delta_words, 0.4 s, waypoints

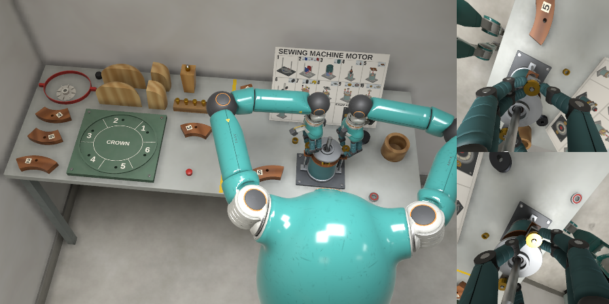R 391 1489 939, 0 100 0, 47 0 -88, 19, tips 0 -19 145, 12 17 147, -12 18 147. L 264 1490 952, 0 100 0, -31 0 95, 19, tips 0 18 146, 12 -17 146, -12 -17 147. Base. Camera 1668, -1 85 53, 100 1 0

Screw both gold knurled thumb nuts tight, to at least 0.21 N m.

R right 2 up 1 tipaway 1 cw 52 close 15t500513495i500490496m500489496 L right 2 up 1 near 1 cw 52 close 15t500485494i500509497m500510496 B500500500
